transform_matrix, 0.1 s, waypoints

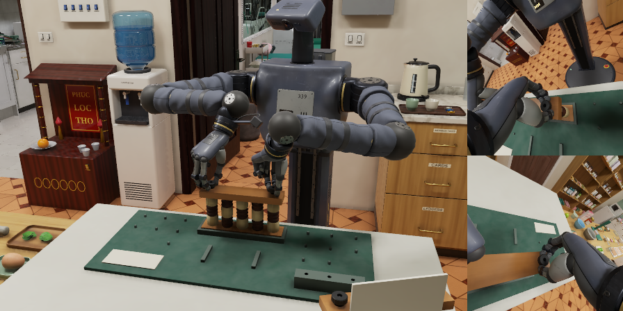R 531 -94 150, 0 0 -100, 91 -41 0, 18, tips 13 31 124, 24 65 125, 6 64 125, -10 41 57, -22 42 51. L 499 72 150, 1 0 -100, 78 63 0, 19, tips 16 -30 124, 23 -63 125, 7 -64 125, -10 -41 57, -22 -41 52. Base. Camera 1493 432 630, -85 -40 -35, -42 91 -2
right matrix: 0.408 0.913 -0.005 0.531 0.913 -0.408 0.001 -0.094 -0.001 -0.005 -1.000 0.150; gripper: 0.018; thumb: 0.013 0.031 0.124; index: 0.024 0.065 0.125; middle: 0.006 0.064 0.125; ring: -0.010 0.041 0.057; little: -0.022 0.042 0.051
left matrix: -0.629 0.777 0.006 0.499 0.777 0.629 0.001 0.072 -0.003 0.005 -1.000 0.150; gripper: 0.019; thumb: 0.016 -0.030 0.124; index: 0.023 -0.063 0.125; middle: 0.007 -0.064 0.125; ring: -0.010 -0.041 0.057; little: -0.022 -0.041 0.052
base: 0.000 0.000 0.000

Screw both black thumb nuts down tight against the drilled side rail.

right matrix: 0.294 0.956 0.004 0.532 0.956 -0.294 0.001 -0.094 0.002 0.003 -1.000 0.150; gripper: 0.005; thumb: 0.015 0.036 0.123; index: 0.024 0.062 0.124; middle: 0.006 0.062 0.123; ring: -0.010 0.042 0.057; little: -0.021 0.041 0.052
left matrix: -0.713 0.701 -0.003 0.499 0.701 0.713 0.000 0.071 0.002 -0.002 -1.000 0.150; gripper: 0.004; thumb: 0.014 -0.032 0.123; index: 0.023 -0.062 0.124; middle: 0.007 -0.061 0.124; little: -0.021 -0.041 0.052
